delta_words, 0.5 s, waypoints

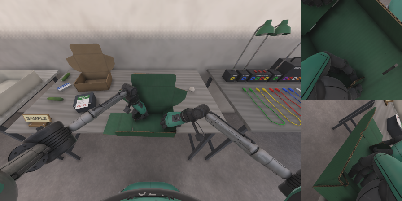R 114 545 318, 4 95 30, -100 5 -2, 45, tips 15 16 124, 20 78 125, 4 74 125, -13 74 122, -28 75 109. L -100 559 394, -45 89 7, -89 -45 3, 21, tips 22 -45 123, 23 -60 123, 2 -101 123, -13 -108 121, -28 -103 103. Base. Head 0 43. Camera 1377, 0 72 70, 100 0 0

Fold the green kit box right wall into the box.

R right 3 down 9 away 3 tipaway 0 close 20t501521496i500490499m500494499r500496500l500496500 L left 3 down 13 near 2 tipnear 1 tipleft 4 close 17t499472484i497518493m506504504r501501501l500500500 B500500500
